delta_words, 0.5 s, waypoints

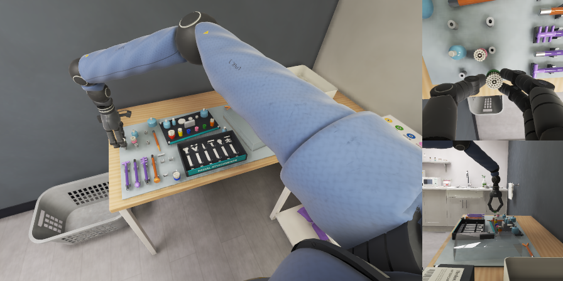R -420 692 652, 0 100 1, 21 1 -98, 22, tips 0 -22 177, 15 23 178, -15 21 178. Camera 765, 0 73 68, 100 0 0

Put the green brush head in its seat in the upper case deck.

R right 87 up 41 away 32 cw 1 close 15t500505499i500496499m500497499
